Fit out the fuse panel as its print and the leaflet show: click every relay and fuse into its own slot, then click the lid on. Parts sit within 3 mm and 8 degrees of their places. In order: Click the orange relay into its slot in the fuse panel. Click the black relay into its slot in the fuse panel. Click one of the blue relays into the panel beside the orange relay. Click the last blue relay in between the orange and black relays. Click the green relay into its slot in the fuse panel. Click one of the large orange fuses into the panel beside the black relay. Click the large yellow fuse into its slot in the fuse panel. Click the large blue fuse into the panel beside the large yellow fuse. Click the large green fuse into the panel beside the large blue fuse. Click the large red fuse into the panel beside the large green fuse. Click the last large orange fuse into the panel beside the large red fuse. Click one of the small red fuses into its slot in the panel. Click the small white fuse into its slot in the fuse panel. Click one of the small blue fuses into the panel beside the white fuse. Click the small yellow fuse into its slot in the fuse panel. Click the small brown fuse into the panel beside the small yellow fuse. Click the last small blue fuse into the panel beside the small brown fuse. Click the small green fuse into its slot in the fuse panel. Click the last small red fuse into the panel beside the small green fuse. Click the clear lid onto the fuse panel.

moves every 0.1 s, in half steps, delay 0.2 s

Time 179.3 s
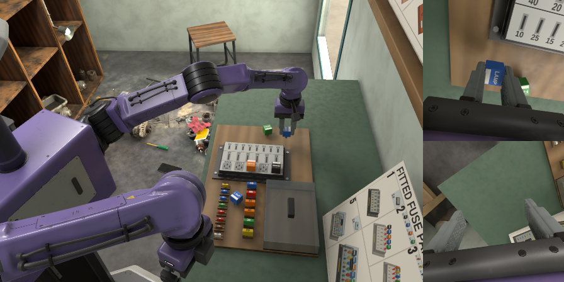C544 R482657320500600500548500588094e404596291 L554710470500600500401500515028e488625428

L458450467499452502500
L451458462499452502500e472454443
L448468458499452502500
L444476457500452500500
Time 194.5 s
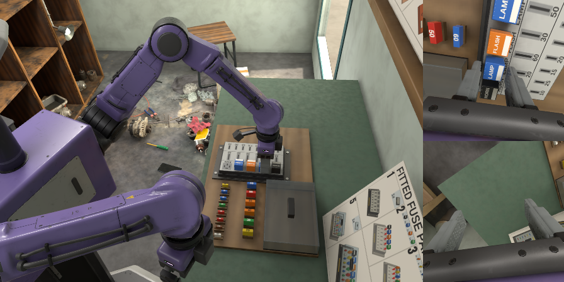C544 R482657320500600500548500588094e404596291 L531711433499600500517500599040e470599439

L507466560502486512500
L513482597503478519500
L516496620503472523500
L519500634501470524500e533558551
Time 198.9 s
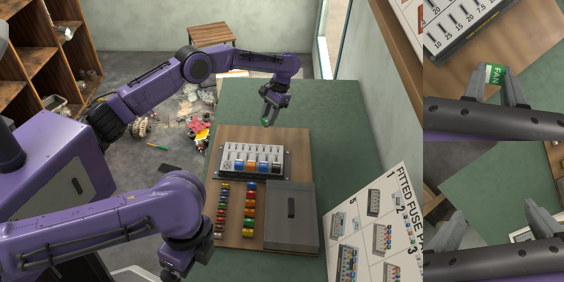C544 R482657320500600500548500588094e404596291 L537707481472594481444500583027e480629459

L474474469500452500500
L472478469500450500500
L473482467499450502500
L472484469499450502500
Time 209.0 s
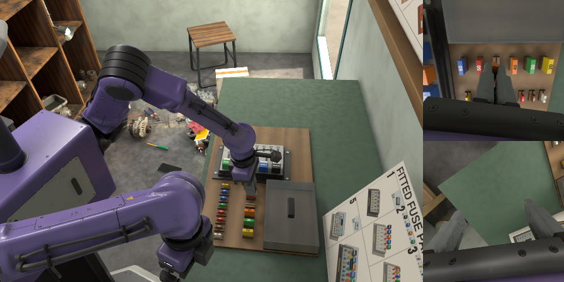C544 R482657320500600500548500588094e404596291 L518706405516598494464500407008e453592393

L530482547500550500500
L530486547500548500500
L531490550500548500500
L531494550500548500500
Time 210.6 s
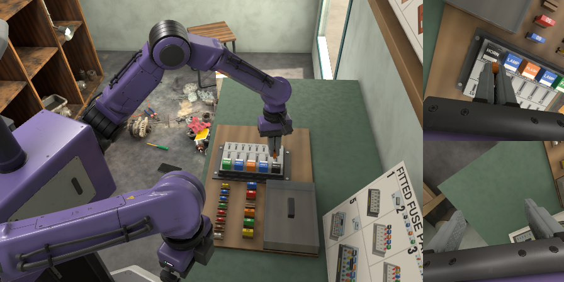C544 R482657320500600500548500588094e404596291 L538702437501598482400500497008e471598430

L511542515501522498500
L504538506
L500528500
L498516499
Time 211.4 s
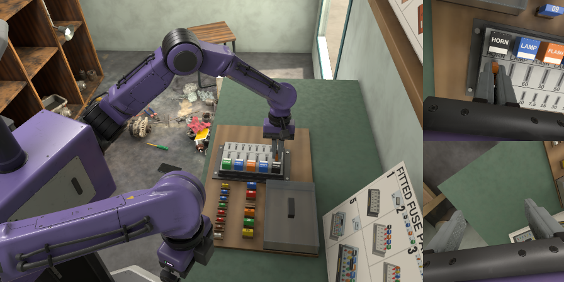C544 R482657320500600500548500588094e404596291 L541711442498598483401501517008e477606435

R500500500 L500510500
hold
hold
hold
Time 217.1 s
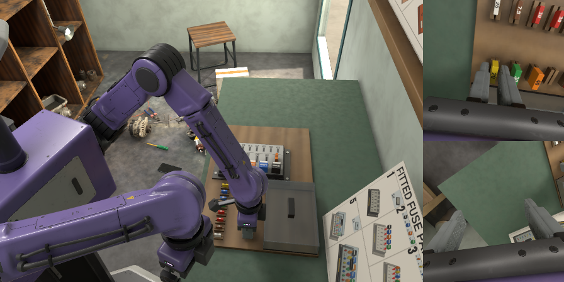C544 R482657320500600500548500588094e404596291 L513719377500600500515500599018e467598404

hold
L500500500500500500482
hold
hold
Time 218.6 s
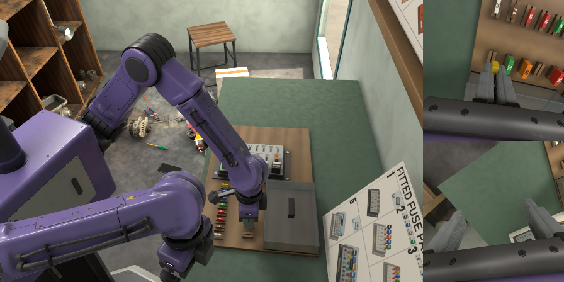C544 R482657320500600500548500588094e404596291 L513708379501600500504500600008e462593406

L524472577499452502500
L525480580500452500500
L526486583502452501500
L526490583502452501500
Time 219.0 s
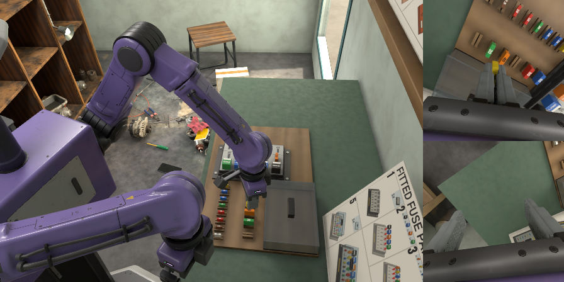C544 R482657320500600500548500588094e404596291 L516701388500600499479501598008e458589411

L526494583502452501500
L526498583501450498500
L526500583501452498500
L526500583501452498500
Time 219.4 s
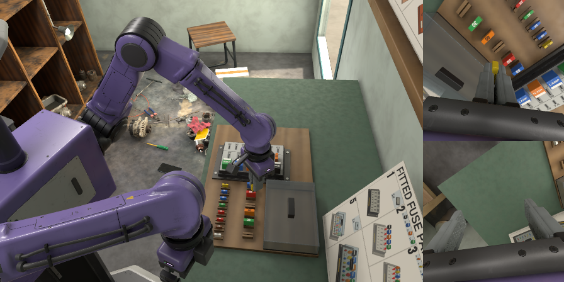C544 R482657320500600500548500588094e404596291 L521698402500600499453500588008e459588415

L524500582500452500500
L524500582500450500500
L526500583502452501500
L526500583502452501500
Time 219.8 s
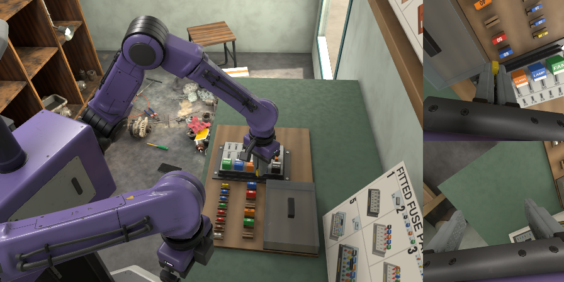C544 R482657320500600500548500588094e404596291 L525698417500600499427501569008e461590418

L526504583503452499500
L526510583501452498500
L523522575501454498500
L518538560500456500500
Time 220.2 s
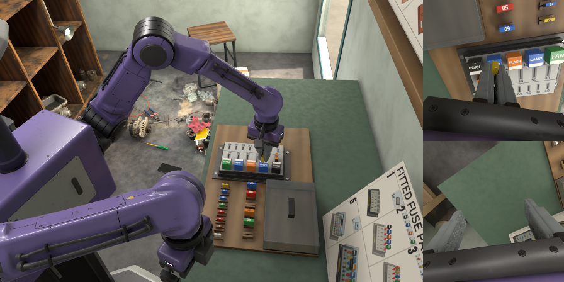C544 R482657320500600500548500588094e404596291 L530698431500600500411500545008e464592421

L513550540500464500500
L506552522
L501542507
L499528502
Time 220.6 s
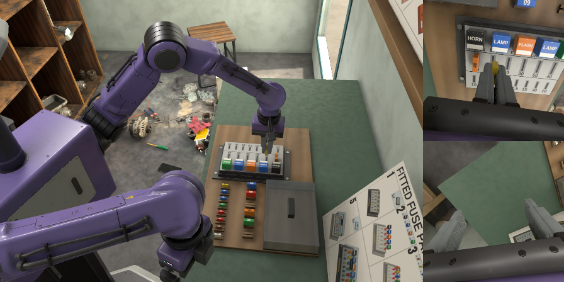C544 R482657320500600500548500588094e404596291 L533704442500600500402500521008e470597424

L498518499
L500512500
L500512500
L500514500
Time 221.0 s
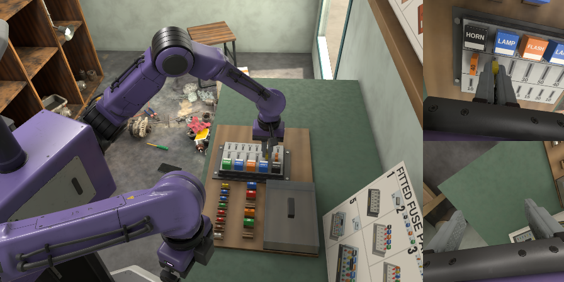C544 R482657320500600500548500588094e404596291 L533710443500600500401500517008e473600424

L500512500
L500510500
hold
hold
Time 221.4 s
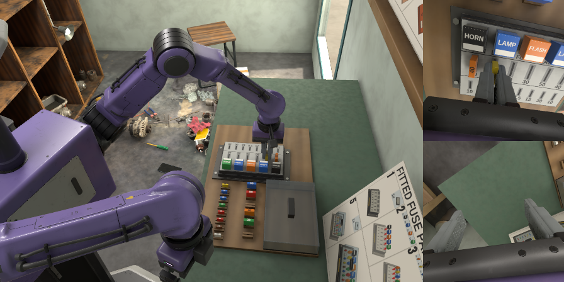C544 R482657320500600500548500588094e404596291 L533711443500600500401500517008e474601424

L500512500
L500518500
L500524500
L500528500
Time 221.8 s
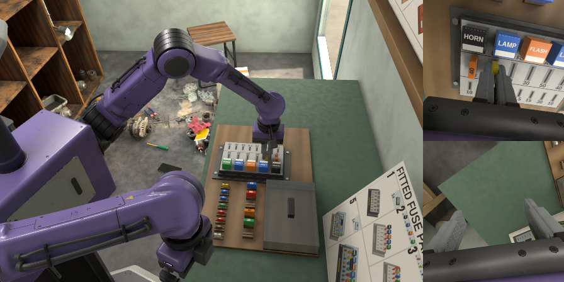C544 R482657320500600500548500588094e404596291 L533712443500600500401500517008e474601424

L500528500
hold
hold
hold
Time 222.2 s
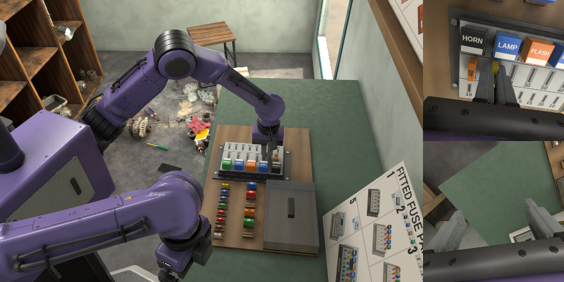C544 R482657320500600500548500588094e404596291 L533713443501600500401501517008e475602425

hold
L499508502
L499498502
L500496500
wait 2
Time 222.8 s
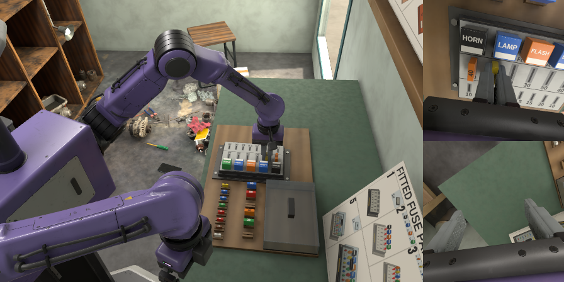C544 R482657320500600500548500588094e404596291 L533713443501600500401501517008e474602425

L500496500
hold
hold
L500496500500500500510
hold
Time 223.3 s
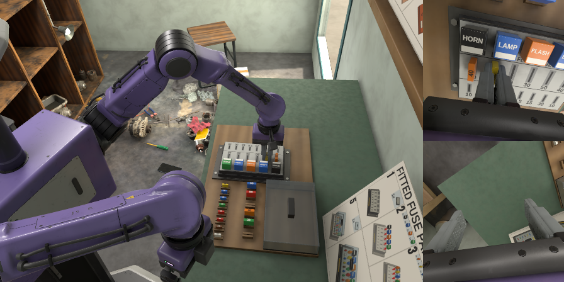C544 R482657320500600500548500588094e404596291 L533713443500600500401500517008e474602424

hold
hold
L500488500
L500466500500502500500
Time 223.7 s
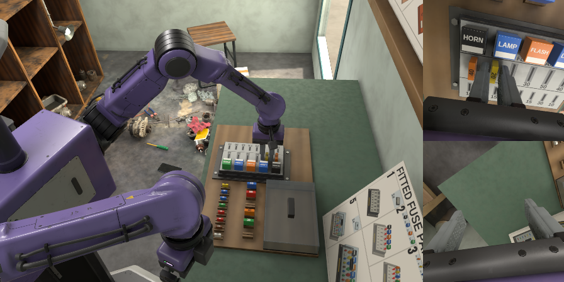C544 R482657320500600500548500588094e404596291 L533713443500600500401500517018e474602424

L496456494500510500500
L491462485500526500500
L483478478500538500500
L483492473500546500500
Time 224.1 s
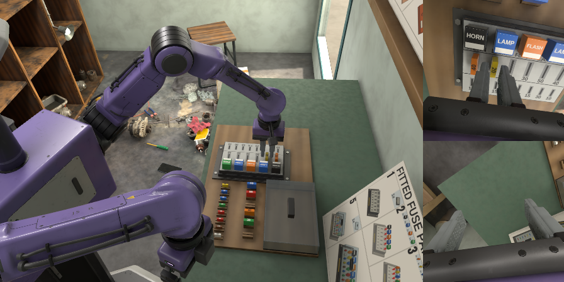C544 R482657320500600500548500588094e404596291 L533708443500600500402500520018e472599424

L482498471500548500500
L483500469500548500500
L481498468500548500500
L481498468500548500500e486488512
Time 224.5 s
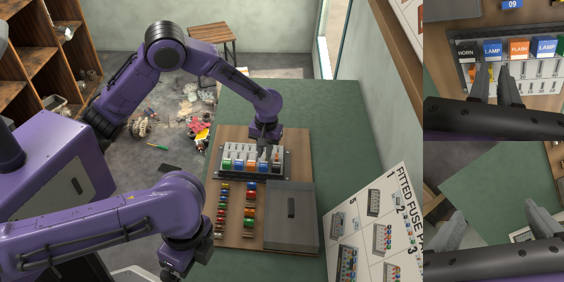C544 R482657320500600500548500588094e404596291 L531706439500600500411500545018e469596425

L481500468500548500500
L483500469500548500500
L483500469500548500500
L481500468500548500500
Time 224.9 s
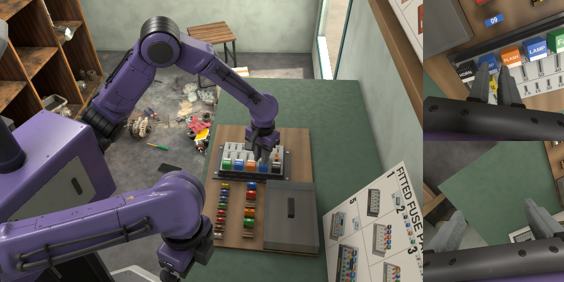C544 R482657320500600500548500588094e404596291 L527706433501600500427500568018e467594426

L480502470499548502500
L480504470500548500500
L482506471500548500500
L482508471500548500500
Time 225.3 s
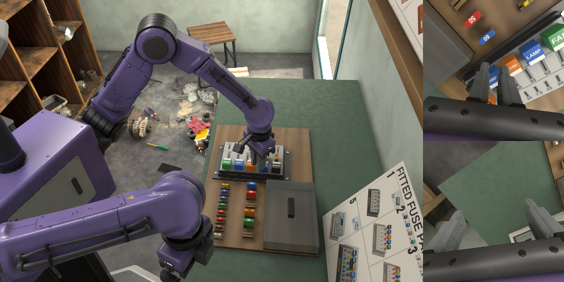C544 R482657320500600500548500588094e404596291 L525706429500600500446500584018e465592427

L482510471500548500500
L484514471500548500500
L485518474500548500500
L488524477499548502500
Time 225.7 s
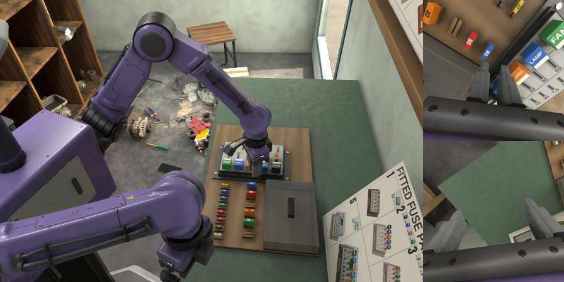C544 R482657320500600500548500588094e404596291 L521708423501600500475500597018e464592428

L490530483499546502500
L494534489500544500500
L496538494500536500500
L497542497
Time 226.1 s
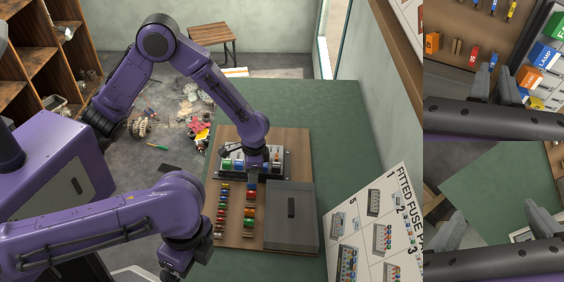C544 R482657320500600500548500588094e404596291 L520711420500600500499500600018e465593430

L498536499
hold
hold
L500502500
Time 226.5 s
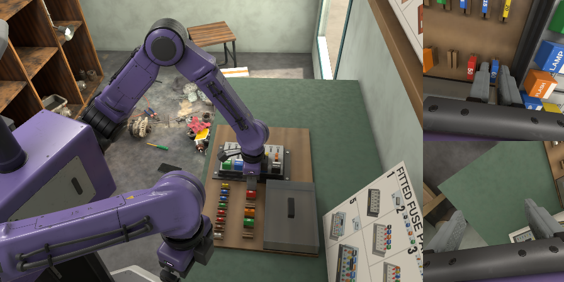C544 R482657320500600500548500588094e404596291 L519718419500600500515500599018e469596430

hold
hold
L500500500500500500482
hold
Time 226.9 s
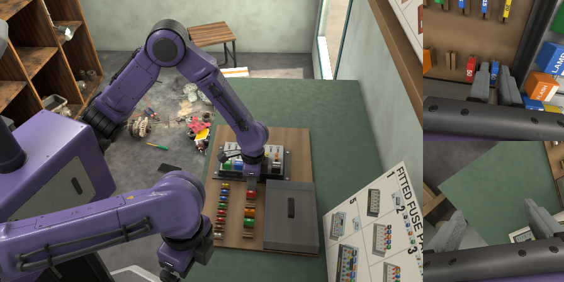C544 R482657320500600500548500588094e404596291 L519719419500600500515500599018e470597430

hold
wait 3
L500494500
L500474500
L500454500500496500500
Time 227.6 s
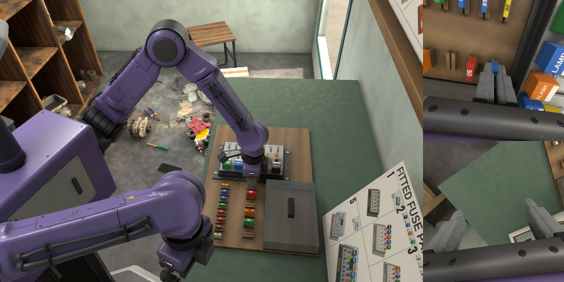C544 R482657320500600500548500588094e404596291 L519719419500600500515500599008e470597430

L499444502500482500500
L499446502500466500500
L500452504500456500500
L503456508500452500500e473478491
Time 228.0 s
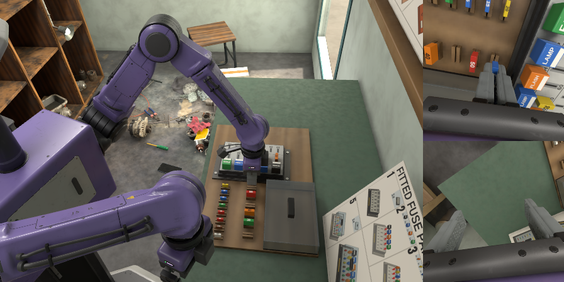C544 R482657320500600500548500588094e404596291 L519712419500600500509500600008e466594431

L505458515500450500500
L504460521500450500500
L506462527500450500500
L508468532500450500500
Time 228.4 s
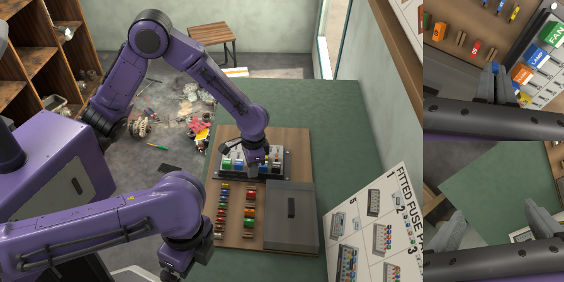C544 R482657320500600500548500588094e404596291 L520704421500600500481500598008e462590429

L510474537500450500500
L511482541502450501500
L510490543502450501500
L510496543500450500500
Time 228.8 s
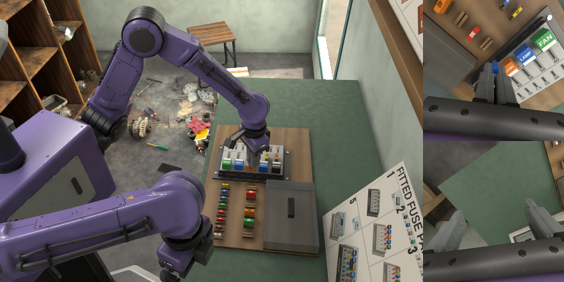C544 R482657320500600500548500588094e404596291 L521700425501600500457501590008e459588427

L512498544500450500500
L512502544500450500500
L512506544500450500500
L510510543500452500500
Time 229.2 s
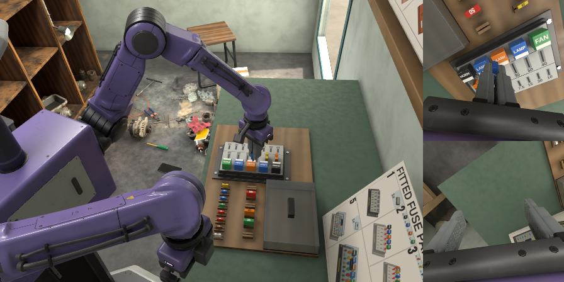C544 R482657320500600500548500588094e404596291 L523698433500600500430500571008e459588426

L509516541500452500500
L509522536500450500500
L508532532501450498500
L505538524501452498500
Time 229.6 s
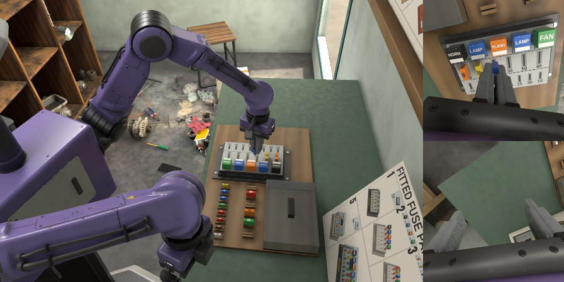C544 R482657320500600500548500588094e404596291 L524700441500600500412500548008e462590426

L503540514501458498500
L501540507500468500500
L501530503500482500500
L500520500500492500500
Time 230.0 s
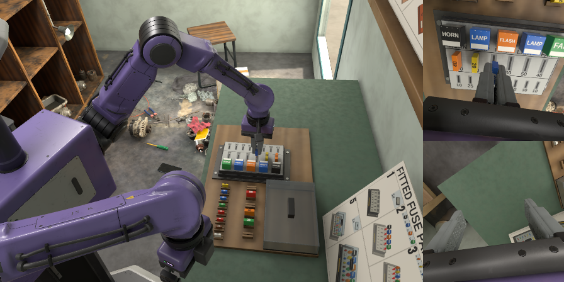C544 R482657320500600500548500588094e404596291 L525706444500600500403500525008e467594425

L500514500
L498512499
L500512500
L500512500
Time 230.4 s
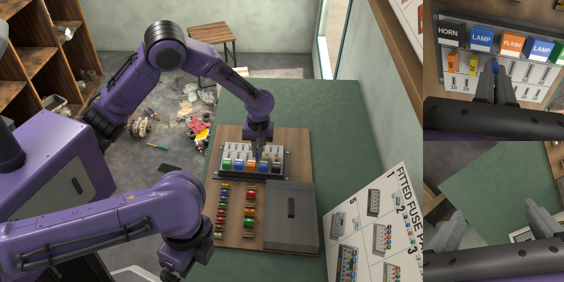C544 R482657320500600500548500588094e404596291 L526710445500600500401500517008e469596425

L500512500
hold
hold
hold
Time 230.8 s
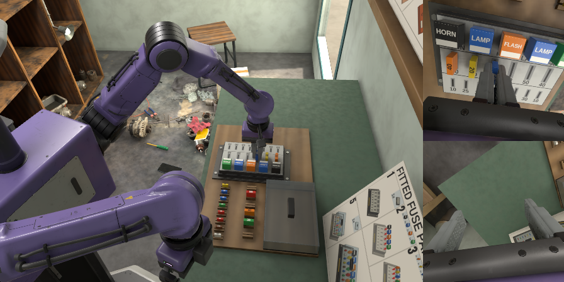C544 R482657320500600500548500588094e404596291 L526712445501600500401501517008e470597425

L500510500
L500518500
L500524500
L500528500
L500528500
hold
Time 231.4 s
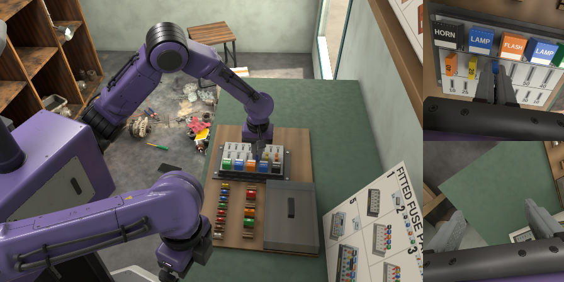C544 R482657320500600500548500588094e404596291 L525712445501600500401501517008e471597425

hold
hold
hold
L499508502
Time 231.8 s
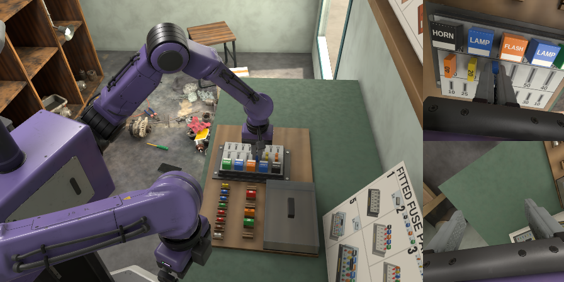C544 R482657320500600500548500588094e404596291 L525713445501600500401501517008e471598425

L499498502
L499496502
hold
hold
hold
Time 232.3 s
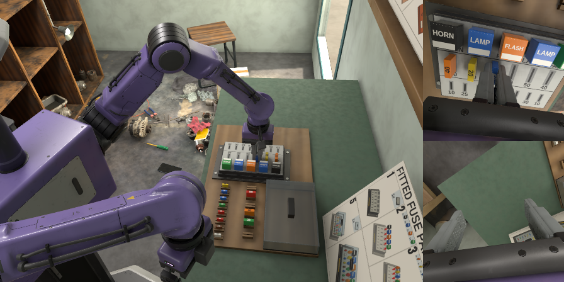C544 R483657320500600500548500588094e404596291 L526713445500600500401500517008e471598425

L500496500500500500510
hold
hold
hold
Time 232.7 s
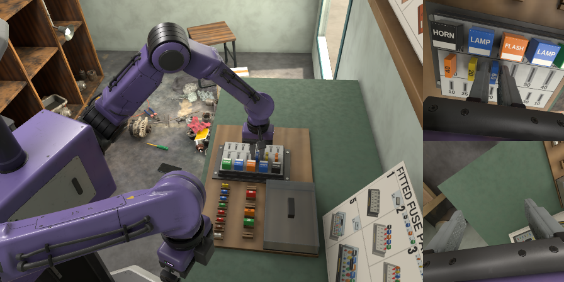C544 R482657320500600500548500588094e404596291 L526713445500600500401500517018e471598425

L500488500
L500466500500502500500
L497456488500510500500
L491462466500526500500
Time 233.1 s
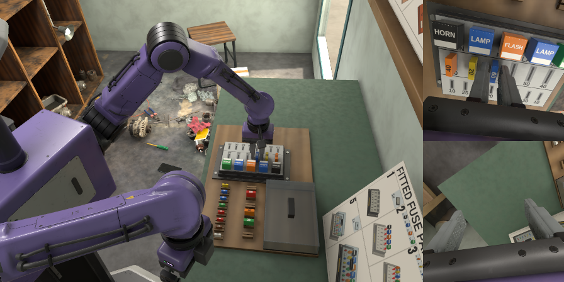C544 R482657320500600500548500588094e404596291 L526712445500600500401500517018e470597425

L489478445500538500500
L487492434500546500500
L488498432502548501500
L488500432500548500500
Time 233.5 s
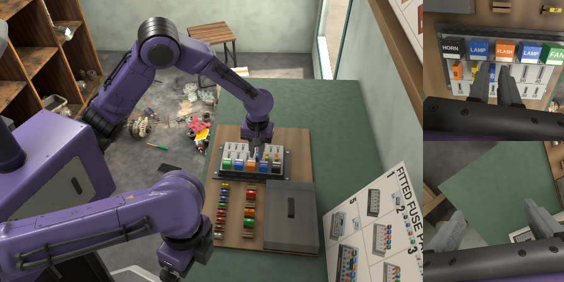C544 R482657320500600500548500588094e404596291 L524706439500600500405501531018e466593423

L486500431500548500500
L486500431500548500500
L484500430499548502500
L486500431500548500500
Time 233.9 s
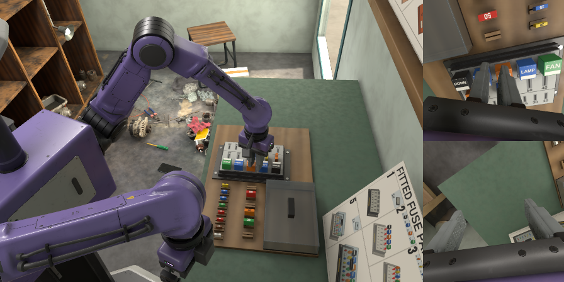C544 R482657320500600500548500588094e404596291 L522706427500600500418500557018e464591420

L486500431500548500500
L486500431500548500500
L486498431499548502500
L488498432499548502500e497498497
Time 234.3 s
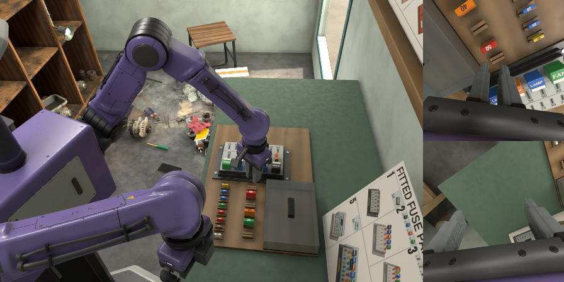C544 R482657320500600500548500588094e404596291 L520706417500600500434500575018e462590417

L488500432498548499500
L488502432498548499500
L485504433498548499500
L485506433500548500500
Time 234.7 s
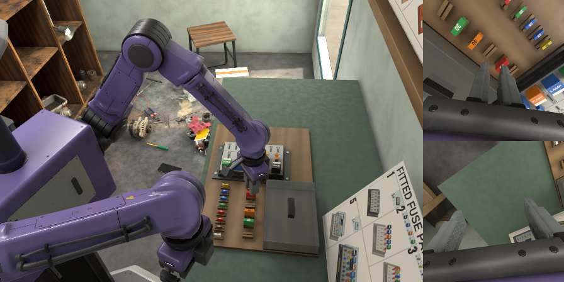C544 R482657320500600500548500588094e404596291 L518706404500600500461500592018e461590416

L485512433500548500500
L486520435500548500500
L489532443500546500500
L492546457500544500500
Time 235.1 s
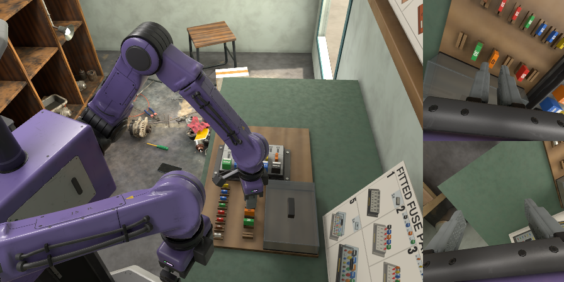C544 R482657320500600500548500588094e404596291 L515707393500600500489500599018e461591413

L494554473499534502500
L497554486497522501500
L500540496
hold
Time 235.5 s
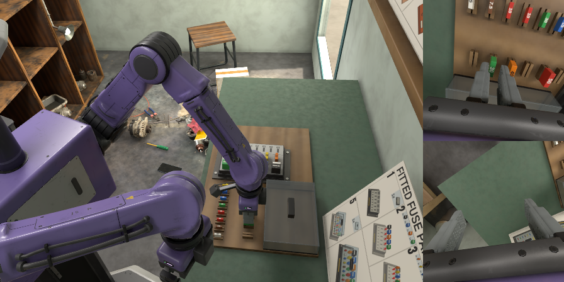C544 R482657320500600500548500588094e404596291 L514715386500600500513500599018e466595410

hold
L498502499
hold
hold
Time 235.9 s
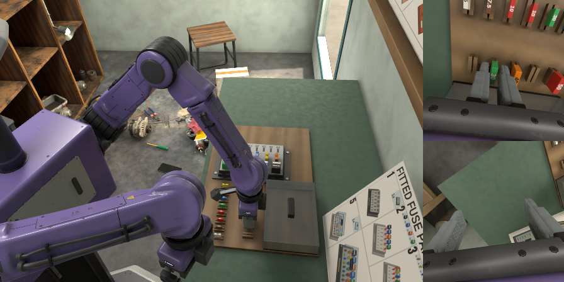C544 R482657320500600500548500588094e404596291 L514719385500600499515501599018e469597410

L500500500500500500482
hold
hold
hold
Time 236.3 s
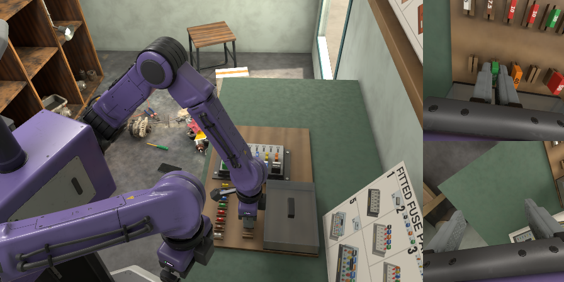C544 R482657320500600500548500588094e404596291 L514719385500600499515501599012e469598409

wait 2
L500494500503500499500
L500476500
L499454502500496500500
L499436506500482500500
L500430515500468500500
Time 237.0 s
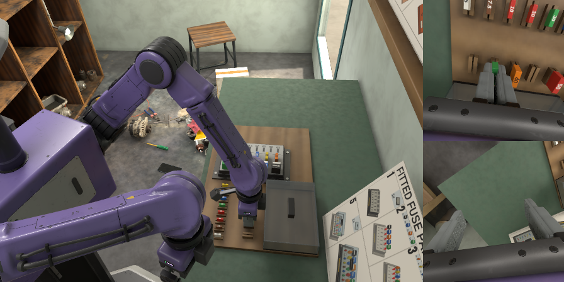C544 R482657320500600500548500588094e404596291 L514718385500600500515500599008e468597409

L502434531500458500500
L503444545500454500500
L504454558499452502500
L505464565501452503500
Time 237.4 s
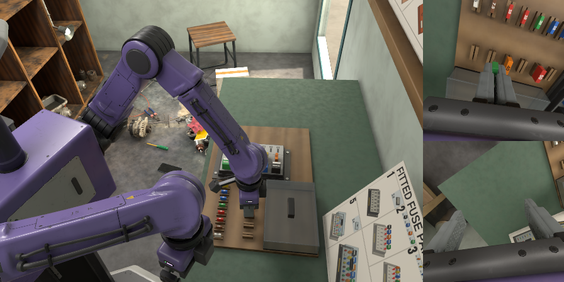C544 R482657320500600500548500588094e404596291 L514708387501600500504500600008e461591411

L504474571502450501500
L504482573502450501500
L503486575500452500500
L504490578500452500500
